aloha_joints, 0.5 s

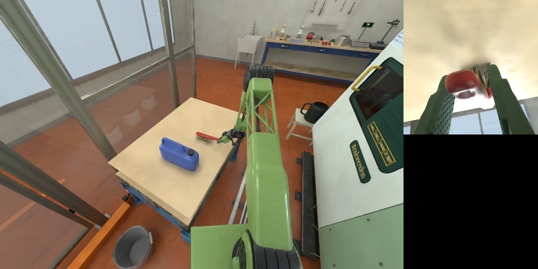R joints 10 65 105 98 38 -165, 893 -2 813, 32 55 -77, -86 50 0, 38. Torso joints 816. Base. Head -3 44. Camera 22 191 1741, 72 -4 -69, -5 -100 0
[0.178, 1.135, 1.839, 1.716, 0.655, -2.878, 0.37, 0.816, 0.000, 0.000, 0.000, -0.053, 0.767]

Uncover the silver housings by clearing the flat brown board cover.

[0.178, 1.135, 1.839, 1.716, 0.655, -2.878, 0.00, 0.816, 0.000, 0.000, 0.000, -0.052, 0.768]
